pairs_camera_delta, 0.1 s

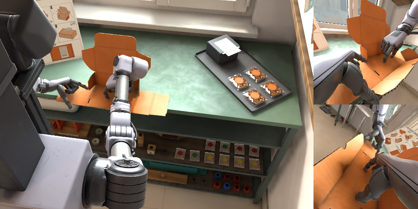R -177 -33 1416, 2 60 80, -97 -17 15, 46, tips 15 3 124, 24 85 126, 5 44 70, -11 41 62, -27 38 56. L -352 -36 1418, 66 66 35, -49 74 -46, 70, tips 15 12 123, 26 -103 125, 5 -43 74, -11 -40 66, -27 -38 59. Base. Camera 1866, -2 -65 -76

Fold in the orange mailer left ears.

R: position x=+1 y=+18 z=+9 rotation rx=-0.6 ry=-0.1 rz=-0.2 grip=-15 thumb thumb_x=+1 thumb_y=+7 thumb_z=+0 index index_x=+0 index_y=-3 index_z=+0 middle middle_x=+0 middle_y=+0 middle_z=-1 ring ring_x=+0 ring_y=-1 ring_z=+0 little little_x=+0 little_y=+0 little_z=+0 | L: position x=+7 y=+6 z=-4 rotation rx=-0.5 ry=-5.6 rz=-7.1 grip=+1 thumb thumb_x=+0 thumb_y=+0 thumb_z=+0 index index_x=+0 index_y=-2 index_z=-1 middle middle_x=+0 middle_y=+0 middle_z=+0 ring ring_x=+0 ring_y=+0 ring_z=+0 little little_x=+0 little_y=+0 little_z=+0 | base forward=+0 left=+0 turn_left=+0.0
